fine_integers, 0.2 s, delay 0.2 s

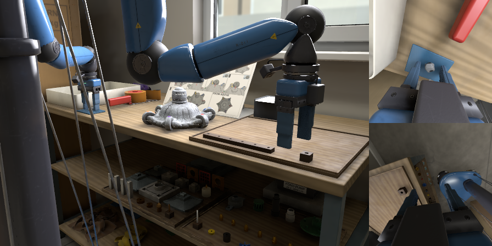R 158 -526 99, 0 0 -100, -93 37 0, 71. L 517 366 22, 0 0 -100, -5 -100 0, 50. Base. Camera -498 -594 296, 87 43 -25, 44 -90 -1
15839,-52573,9926,-17676,25955,-30,7060,51725,36647,2237,-31375,729,19,5019,0,0,0

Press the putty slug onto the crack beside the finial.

15823,-52584,9918,-17676,25954,-31,7060,51769,36661,2491,-28513,13122,4,1019,-16,-8,-1
